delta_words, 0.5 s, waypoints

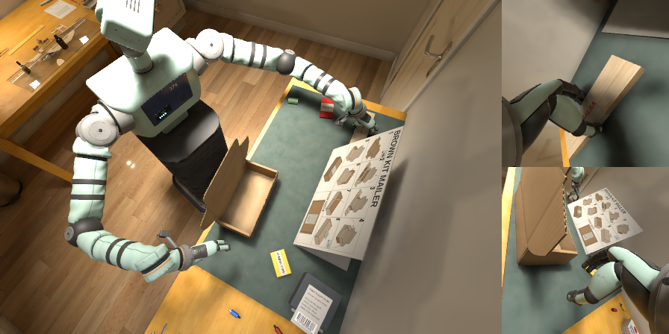R -164 765 75, 13 99 4, 96 -14 26, 50, tips 13 8 104, 18 70 105, 3 71 105. L 408 868 562, 12 97 23, -89 0 46, 49, tips 13 -10 104, 18 -72 105, 3 -72 105. Base. Camera 1734, -7 91 42, 100 7 0

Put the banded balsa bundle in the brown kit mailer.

R right 0 open 1t500500500m500500500 L left 1 up 10 away 1 close 15t500487498i500508499m500506499 B500500500
